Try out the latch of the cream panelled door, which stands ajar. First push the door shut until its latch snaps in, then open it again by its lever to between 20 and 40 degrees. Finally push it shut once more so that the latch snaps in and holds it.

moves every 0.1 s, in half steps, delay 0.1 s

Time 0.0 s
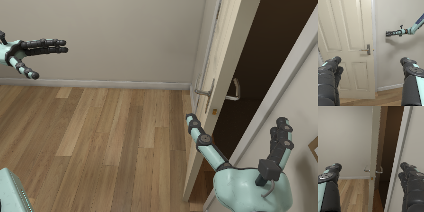C547 R542580311510507599599502489152t500408677i515590678m485590678e494508200 L404598397598507483483499401152t500592677i515409678m485409678e341523354

hold
L510498499504500501500t500496500i500504500m500504500
L529498500513502503500t500493500i500508500m500508500
L550496501522504506500t500490500i500510500m500510500
L566496501529506509500t500489500i500510500m500510500
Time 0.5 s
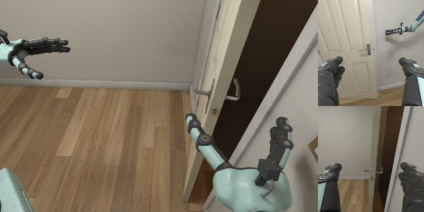C547 R541580312510507599599502489152t500408677i515590678m485590678e494508200 L408598397598509483482505402149t500587677i515416678m485416678e341522354

L583496500531506508500t500491500i500510500m500510500
L598496500534504510500t500493500i500511500m500511500
L606496500534504510500t500494500i500511500m500511500
L608498500534504510500t500494500i500511500m500511500
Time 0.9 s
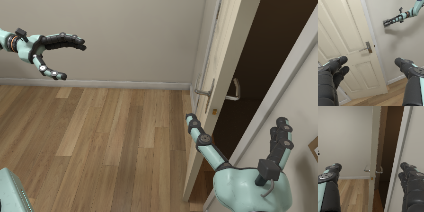C547 R541580312511507599599502489152t500408677i515590678m485590678e494508200 L427597397596519482477527406124t500575677i515429678m485429678e347519352

L608500502534504510500t500494500i500511500m500511500
L608500502536504509500t500493500i500511500m500511500
L608502502536504509500t500492500i500511500m500511500
L608504502534504510500t500491500i500511500m500511500
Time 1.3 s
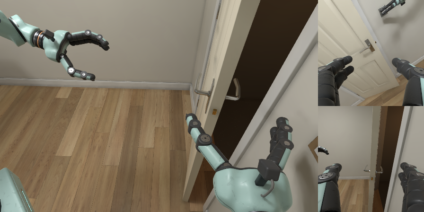C547 R541580312511507599599502489152t500408677i515590678m485590678e494508200 L450598397594529483471547417104t500568677i515442678m485442678e354516351

L607506504534504510500t500491500i500512500m500512500
L607508504536504509500t500491500i500511500m500511500
L607510504536502509500t500491500i500505500m500505500
L608512502536502509500t500491500i500504500m500504500
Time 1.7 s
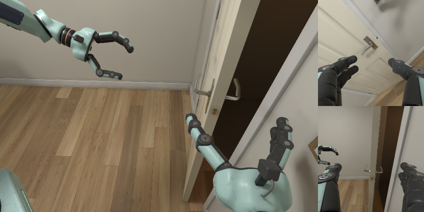C547 R542580312511507599599502489152t500408677i515590678m485590678e494508200 L475600398591539488463566434078t500555677i515455678m485455678e365517354

L607516504536504509500t500491500
L607518504536504509500t500500499i500501500m500501500
L605522505534504510500t500492499i500508499m500508499
L605526505534504510500t500498500i500501500m500501500
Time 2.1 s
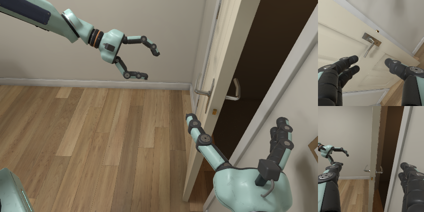C547 R542580312511507599599502489152t500408677i515590678m485590678e494508200 L495603399589546494457576452071t500550677i515457678m485457678e375520357

L602528508536504509500t500495500
L597530507536504509500
L591532506535502507500
L585536508535502507500
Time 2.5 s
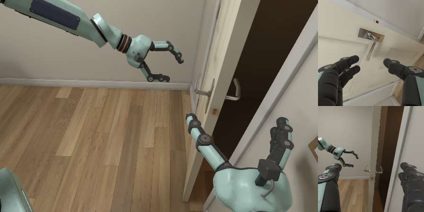C547 R542580311511507599599502489152t500408677i515590678m485590678e494508200 L518610401585552504450583476064t500545677i515458678m485458678e393527360

L577538510531502506500
L571538508522502506500
L562538508514502505500
L556540510
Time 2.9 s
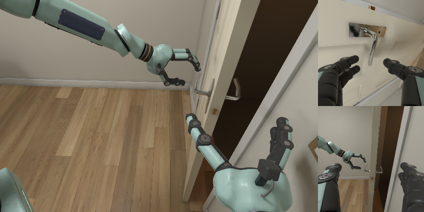C547 R542580311511507599599502489152t500408677i515590678m485590678e494508200 L533618402583555511446584491064t500545677i515458678m485458678e406535362

L545546513
L533552516
L526550512501498498500
L524542504e516544521
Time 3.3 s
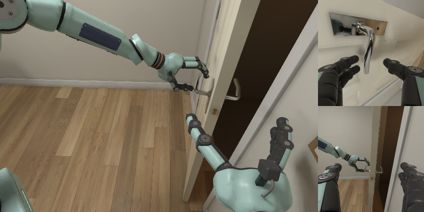C547 R542580311511507599599502489152t500408677i515590678m485590678e494508200 L541629405583555512446584492064t500545677i515458678m485458678e413546365

L528530497e521532507
L536518488500496500500e527524499
L542510487500492500500e531520492
L552502484500492500500i500496501e540516481
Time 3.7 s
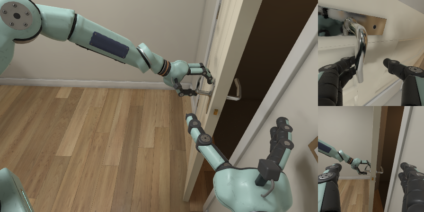C547 R541580312510507599599501489152t500408677i515590678m485590678e494508200 L548633404583554514447584490063t500545677i515461678m485458678e418551365

L562502483501490502500e555514466
L569500481500486500500i500496501e569510450
L572500483500486500500i500495501e583510432
L577500485502486499500i500498500e593514415
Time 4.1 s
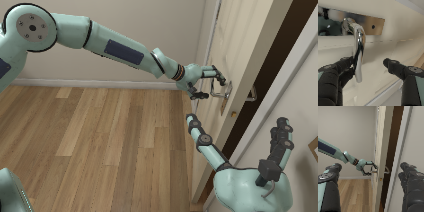C547 R542580311511507599599502489152t500408677i515590678m485590678e494508200 L558634401582555519447584486064t500545677i515457679m485458678e427553360

L572496484502486499500i500500499e587520414
L561498490502488499500i500499500e576528419
L550496495502490499500e567534428
L544496494500490500500e555536435
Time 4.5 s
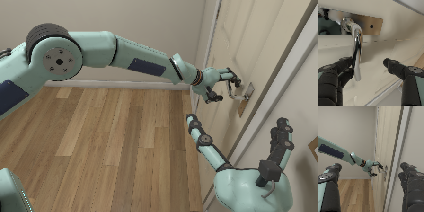C547 R542580311511507599599502489152t500408677i515590678m485590678e494509200 L574634398579554527449584482064t500545677i515459677m485458678e448559339

L542498493500492500500i500498501
L542506493501494502500
L545512492501494502500i500484505
L551516488499494504500i500477507
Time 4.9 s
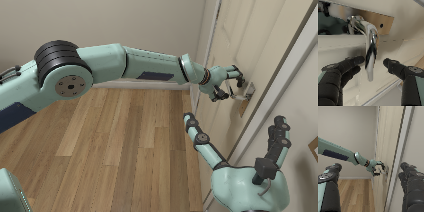C547 R540580312510507599599501490152t500408677i515590678m485590678e494508200 L578631400579553531451585480053t500545677i515478671m485462677e454565333

L545518484i500471508m500495501
L533518485i500466508m500495501
Li500461508m500493501
L524510483i500456508m500492501
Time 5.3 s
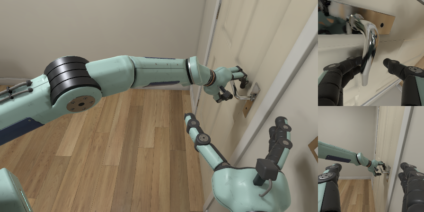C547 R540580312510507599599501489152t500408677i515590678m485590678e494509200 L581632399578553533452585479051t500544677i515479672m485462677e457569329

Li500452507m500491501
Li500449507m500490502
L525510485t500498500i500477509m500499501
L523510485t500495500i500491507m500503501
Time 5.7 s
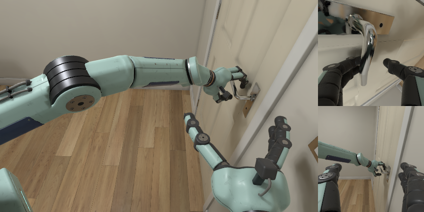C547 R540580312510507599599501490152t500408677i515590678m485590678e494509200 L581632399578553533451585479053t500544677i515477672m485460677e457569330

L522512488501502504500i500494506m500504500
L517518487t500495500i500494506m500504501
L511522487500504506500t500495500i500493506m500504501
L508520490t500495500i500493506m500503501
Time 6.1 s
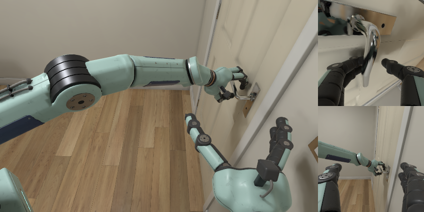C547 R541580311511507599599501489152t500408677i515590678m485590678e494508200 L582632399579552532452585479040t500539677i515486672m485468677e456569330

L507518494t500495500i500493506m500503501
L503518495500502506500t500495500i500494506m500504501
L501516498t500495500i500494506m500504501
L499514502501502504500t500495500i500495505m500505500
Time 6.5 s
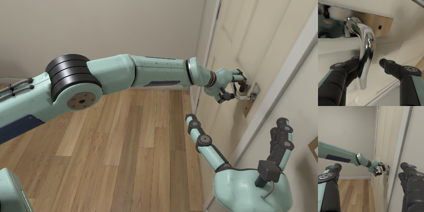C547 R541580311511507599599501489152t500408677i515590678m485590678e494509200 L582633398579553530450584480030t500533677i515489673m485473678e456569331

L497512503501502502500t500495500i500496505m500506500
L497510503t500495500i500497504m500506500
L495510505t500495500i500498503m500506500
L493508506501502502500t500495500i500500502m500506500
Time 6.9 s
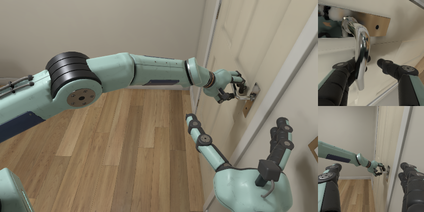C547 R541580311510507599599502489152t500408677i515590678m485590678e494509200 L581635399579554530450584481019t500526677i515490677m485480678e456569332

L493506506t500495500i500502502m500506500
L495508504496500501500t500495500i500504501m500506500
L498512499494500502500t500495500i500504500m500506500
L499518496492500502500t500495500m500501499
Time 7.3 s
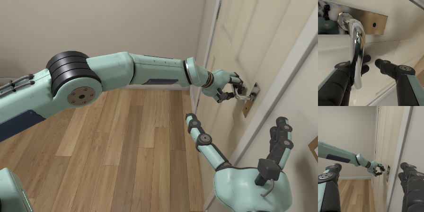C547 R541580312510507599599502490152t500408677i515590678m485590678e494509200 L580636399579555528449583480009t500520677i515492678m485485679e455569333

L500524494490500501500t500495500
L499528490489500499500t500495500
L499528488489500499500t500495500
L502528483489500499500t500495500
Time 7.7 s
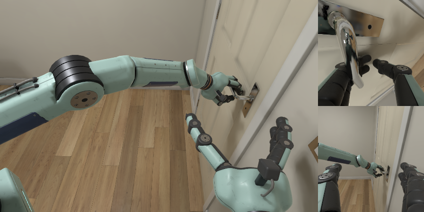C547 R541580312510507599599502490152t500408677i515590678m485590678e494509200 L580641398578557524449582474004t500515677i515492679m485485678e456572334

L501526481490500501500t500495500i500502499
L501524481490500501500t500497500
R500500500 L502522483492500500500t500493497i500508497m500506498
L501518487495500497500t500484491i500516493m500514495
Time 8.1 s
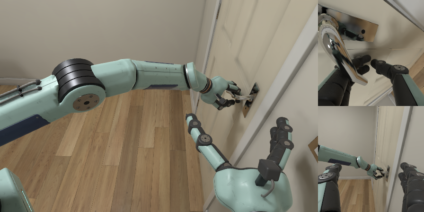C547 R542580311510507599599502489152t500408677i515590678m485590678e494509200 L580646394578560519448579467000t500509676i515492678m485486678e456574334

L501512489498500499500t500475484i500524488m500522490
L496506493499502498500t500477485i500523488m500519491
L488504495t500483490i500519491m500513494
L475504499502504499500t500489494i500514494m500507497e483468515
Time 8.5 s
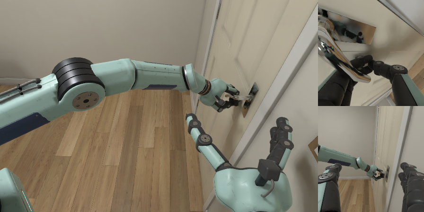C547 R542580312510507599599502489152t500408677i515590678m485590678e494509200 L579647393578560517448578465000t500503672i515496676m485495675e456574335

L463502500502508499500t500495497i500509496m500502499e474460526
L450502505504510499500t500500499i500505499m500498501
L438500509504512499500t500506502i500500501m500494503
L426496516506514498500t500506502i500499501m500493502
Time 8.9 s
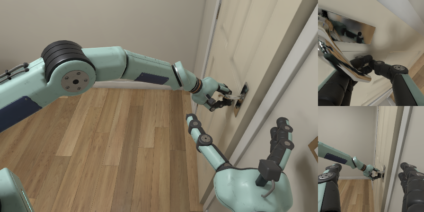C547 R542580311510507599599502489152t500408677i515590678m485590678e494508200 L570647394579560514446578469000t500505673i515495677m485493675e451566340

L419490522508516498500m500495502
L416486527508516498500t500502501
L413484532508516498500t500489495i500511495m500509496e428462555
L414482536510518497500t500477488i500520490m500518492e430468548
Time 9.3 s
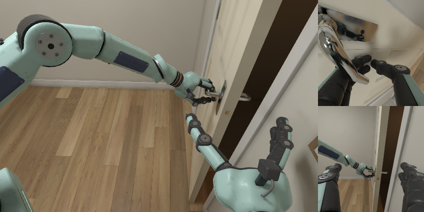C547 R541580312510507599599502490152t500408677i515590678m485590678e494509200 L554645399580559508444580478000t500510675i515493678m485487678e436556353

L415482538509518495500t500474484i500524487m500521489e432472541
L415482540509518495500t500481488i500520490m500514493
L418482541510518497500t500487493i500515493m500509496
L422482540508516498500t500493496i500510496m500504499
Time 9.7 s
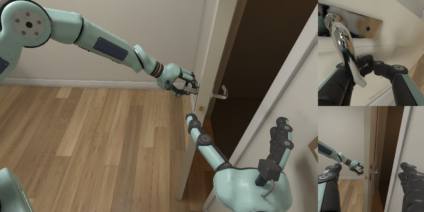C547 R542580312510507599599502490152t500408677i515590678m485590678e494509200 L534640408582557502444582492000t500503672i515496676m485494674e420549363

L428482538505516496500t500498499i500505498m500499500
L433482537505514496500t500504501i500501500m500496502
L441484535505514496500t500507502i500498501m500493502
L450486530505512496500m500494502
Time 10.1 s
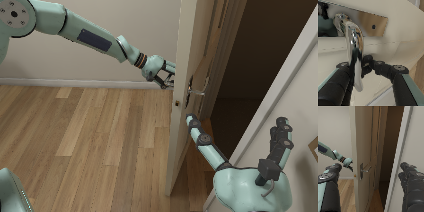C547 R541580312510507599599502490152t500408677i515590678m485590678e494508200 L520637416583555496445583501000t500507673i515496677m485490676e410547368

L459488524503510497500i500497501
L468490519502508499500m500499501
L475492515502506499500t500490495i500506497m500509497
L484496511t500478488i500516491m500519492
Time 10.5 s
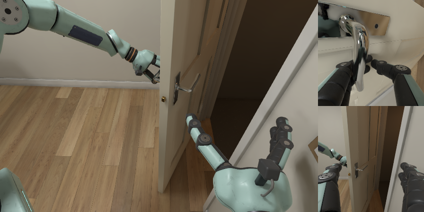C547 R542580312510507599599502489152t500408677i515590678m485590678e494508200 L513635420584554492446584506000t500510674i515495677m485488677e405547371

L489498507t500474484i500520488m500522489
L495500504500502500500t500481489i500517491m500514493
Lt500512505i500494503m500494504
Lt500510505i500493503m500496504
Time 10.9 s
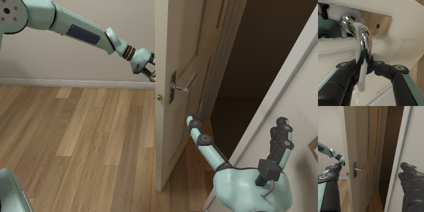C547 R542580312510507599599502489152t500408677i515590678m485590678e494508200 L511634421584554491446584507000t500505672i515497676m485495675e404547371

Li500493503
Lm500500501
Li500497501
Lt500503501i500492501m500495500
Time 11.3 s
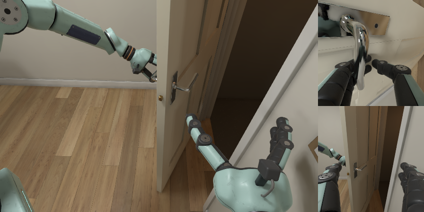C547 R542580312510507599599502489152t500408677i515590678m485590678e494508200 L511634421584554491446584507000t500513676i515492678m485491678e405547371

L496500501t500506500i500488500m500490499
L494498502t500509500i500483500m500485499
L494498502t500510500i500481500m500486500
L494498500t500511500i500480499m500489500
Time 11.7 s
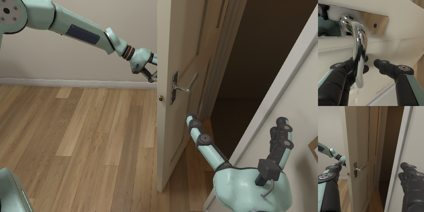C547 R541580312510507599599502489152t500408677i515590678m485590678e494508200 L511634421584554491446584507017t500520676i515481677m485481677e404547371

L494498500t500511500i500480499m500491500
L494498502t500511500i500480499m500490500
L498498499498500501500t500511501i500482499m500489501
L507498494498498501500t500511501i500484499m500489501
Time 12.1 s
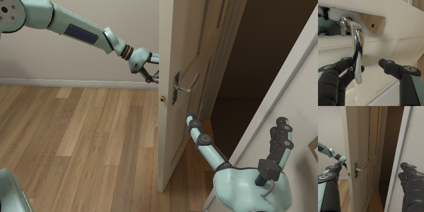C547 R541580312510507599599502489152t500408677i515590678m485590678e494508200 L509634421584554491446584507051t500535676i515457676m485467678e403547371

L517498487500496500500t500509500i500487499m500491500
L529496478500494500500i500490500e519488485
L544496470500492500500i500494501
L555496466500488500500i500497502
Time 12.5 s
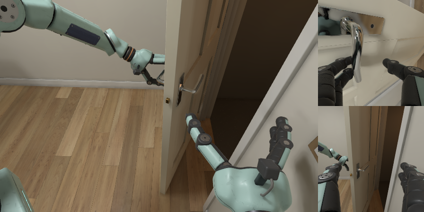C547 R541580312510507599599502489152t500408677i515590678m485590678e494508200 L514634418584554495446584504067t500544676i515450675m485458678e406545369

L566498461500486500500i500498502
L574498459501484502500i500500502
L578498458501484502500i500501502
L578498460500484500500i500503502
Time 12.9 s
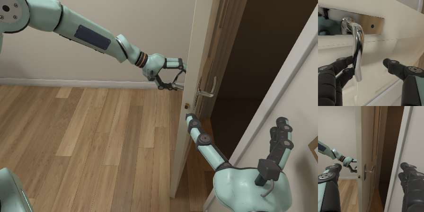C547 R541580312511507599599502489152t500408677i515590678m485590678e494508200 L527633411584554502446584499067t500544676i515450677m485458678e411544366

L581500463500484500500i500503501
L585500469500482500500i500504500e556512468
L587500470500482500500i500505500e561518467
L588500472500482500500i500504500
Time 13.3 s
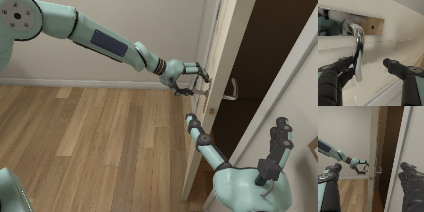C547 R541580312511507599599502489152t500408677i515590678m485590678e494508200 L544633404583554512446584492065t500544676i515455678m485458678e421545360

L589500476500484500500i500503500
L588500480501484502500
L581500484502484501500
L573498486502486499500i500499500
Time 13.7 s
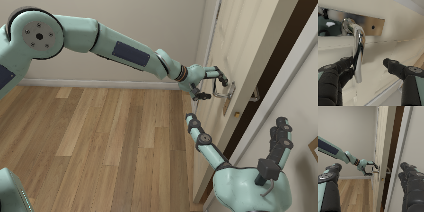C547 R542580312511507599599502489152t500408677i515590678m485590678e494508200 L563634399581555522447584485063t500544676i515459678m485458678e438552349

L562498493502488499500
L557496495502488499500
L548498495502490499500
L542498495502492499500
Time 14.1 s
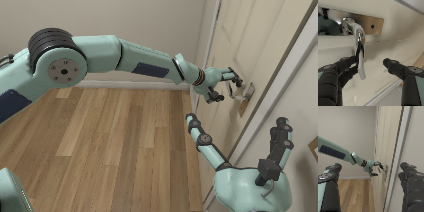C547 R542580312511507599599502489152t500408677i515590678m485590678e494508200 L574633398579555527448584482062t500544676i515460677m485458678e449558338

L540500493500494500500i500494502
L542508493500494500500i500487504
L547514489499494502500i500479506
L548518487499494504500i500473507m500497501
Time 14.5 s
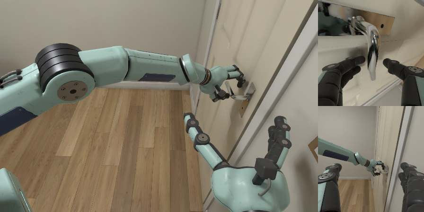C547 R540580312510507599599501490152t500408677i515590678m485590678e494508201 L578631399579553531451585480053t500544676i515477671m485461677e454564332

L539520485i500469508
L525516485i500464508m500496501
Li500460508
L522510484499502504500i500456508m500494501
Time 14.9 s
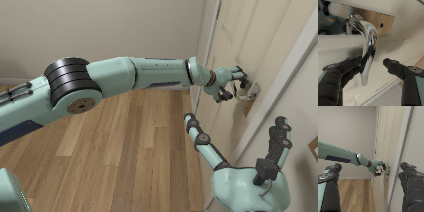C547 R541580312510507599599501489152t500408677i515590678m485590678e494508200 L581632399578553533452585479052t500544676i515478671m485461677e457569328

Li500452507m500493501
Li500450507m500493502
Lt500498500m500495502
L509504489499502504500t500501500i500445504m500492501
